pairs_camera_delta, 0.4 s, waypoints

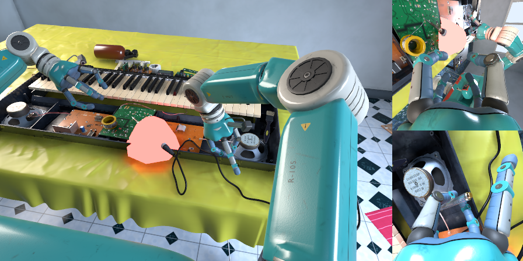R 91 59 701, 36 75 56, -92 38 9, 4, tips 0 -9 123, 89 0 115, 0 8 123, -89 0 115. L -275 -96 690, 82 55 15, 55 -83 3, 50, tips 0 32 123, 32 0 124, 0 -31 124, -32 0 123. Camera 559, 2 -75 -66

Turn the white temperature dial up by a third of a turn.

R: position x=+1 y=+0 z=-2 rotation rx=+0.4 ry=+0.8 rz=-5.5 grip=-4 thumb thumb_x=+0 thumb_y=+3 thumb_z=-2 index index_x=+1 index_y=+0 index_z=-1 middle middle_x=+0 middle_y=-3 middle_z=-2 ring ring_x=-2 ring_y=+0 ring_z=-1 | L: position x=+0 y=+0 z=+0 rotation rx=+0.0 ry=+0.1 rz=+0.0 grip=+1 thumb thumb_x=+0 thumb_y=+0 thumb_z=+0 index index_x=+0 index_y=+0 index_z=+0 middle middle_x=+0 middle_y=+0 middle_z=+0 ring ring_x=+0 ring_y=+0 ring_z=+0
